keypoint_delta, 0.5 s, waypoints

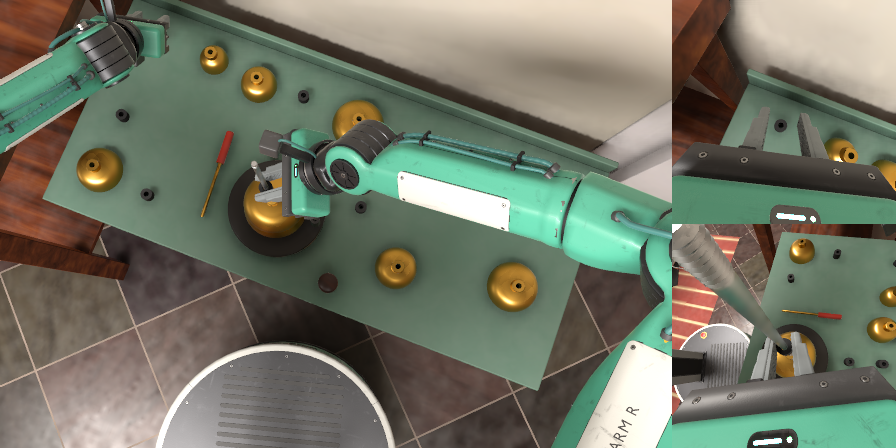R -97 884 182, -65 76 -2, -1 1 100, 19. L -311 1013 500, 10 77 64, 99 0 -15, 36. Base. Camera 1081, 1 99 14, 100 -1 0

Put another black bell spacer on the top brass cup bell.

R501572499501500519501500481 L500500500 B500500500
